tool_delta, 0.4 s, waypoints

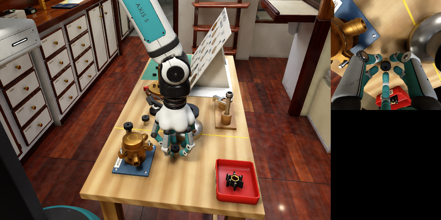R 18 492 540, 0 100 0, 99 0 -17, 41, tips 0 -29 146, 27 -8 147, 17 23 147, -17 23 146, -27 -8 146. Base. Camera 529, -1 56 83, 100 2 0

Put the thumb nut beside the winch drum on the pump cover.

R500498500500500500490t500506500i493502500m496495500r503496500l506501500 B500500500
